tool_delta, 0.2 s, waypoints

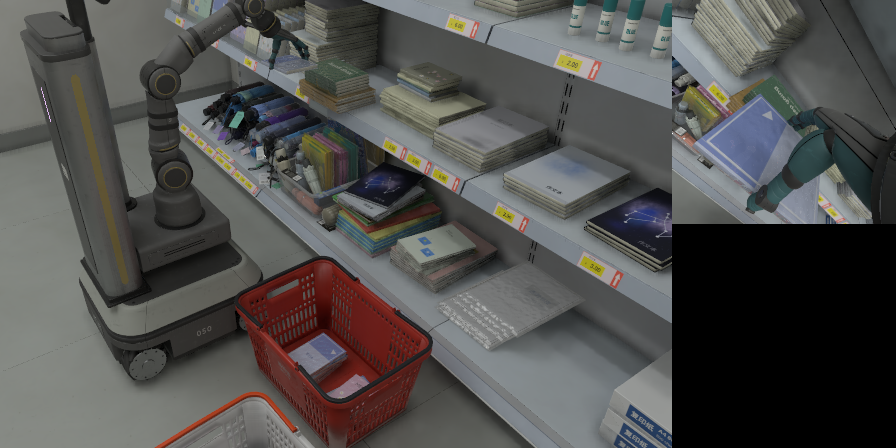R -140 618 1755, 6 100 -3, 82 -3 57, 81, tips 13 -17 100, 18 96 101, 4 96 102. Base. Camera 1378, 0 56 83, 100 0 0

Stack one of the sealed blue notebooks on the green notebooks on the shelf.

R500500500500500500500t500521505i499483505m500490501 B529503500
